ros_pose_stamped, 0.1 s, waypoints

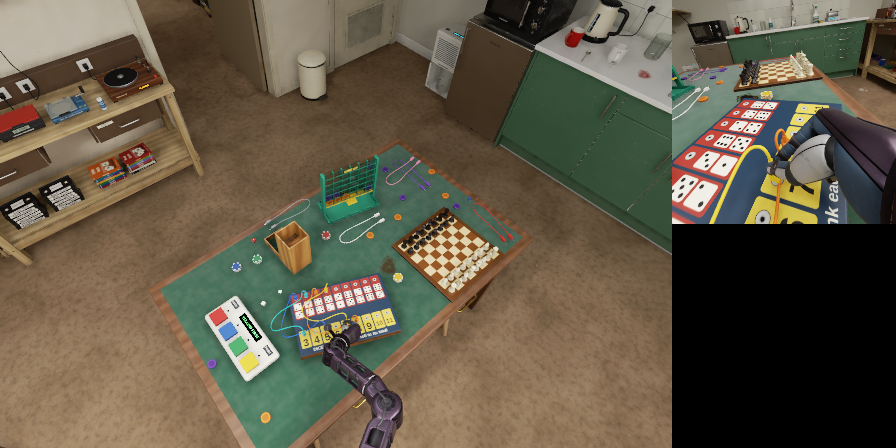R 481 -610 75, 64 -35 -68, -49 -87 0, 0, tips 16 32 105, 14 41 105, 5 37 58, -8 34 51, -18 33 46. Base. Camera 119 -195 1472, 42 -41 -81, -69 -72 0
pose: {position: {x: 0.4813, y: -0.6099, z: 0.0752}, orientation: {x: 0.888, y: -0.230, z: 0.385, w: 0.099}}
gripper: {position: 0.0000}
thumb: {thumb_x: 0.0160, thumb_y: 0.0317, thumb_z: 0.1051}
index: {index_x: 0.0142, index_y: 0.0414, index_z: 0.1050}
middle: {middle_x: 0.0051, middle_y: 0.0371, middle_z: 0.0579}
ring: {ring_x: -0.0081, ring_y: 0.0343, ring_z: 0.0508}
little: {little_x: -0.0177, little_y: 0.0334, little_z: 0.0460}
base: {forward: 0.0000, left: 0.0000, turn_left: 0.000}

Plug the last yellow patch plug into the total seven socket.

pose: {position: {x: 0.4805, y: -0.6097, z: 0.0808}, orientation: {x: 0.891, y: -0.230, z: 0.378, w: 0.097}}
thumb: {thumb_x: 0.0130, thumb_y: 0.0292, thumb_z: 0.1041}
index: {index_x: 0.0137, index_y: 0.0489, index_z: 0.1050}
middle: {middle_x: 0.0051, middle_y: 0.0361, middle_z: 0.0609}
ring: {ring_x: -0.0081, ring_y: 0.0343, ring_z: 0.0533}
little: {little_x: -0.0178, little_y: 0.0335, little_z: 0.0468}
base: {forward: 0.0001, left: -0.0001, turn_left: 0.000}
